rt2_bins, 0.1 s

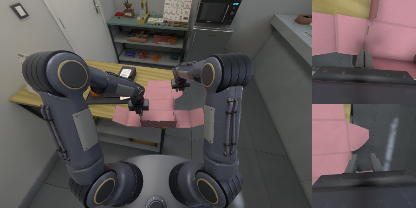R 591 -168 122, 28 -18 -94, 0 -98 19, 35. L 422 95 86, 3 0 -100, 3 -100 0, 2. Base. Head 0 54. Camera 46 0 717, 58 0 -81, 0 -100 0

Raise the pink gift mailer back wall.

0 126 133 132 134 134 127 175 128 128 128 128 128 128 255 128 128 128 128 128
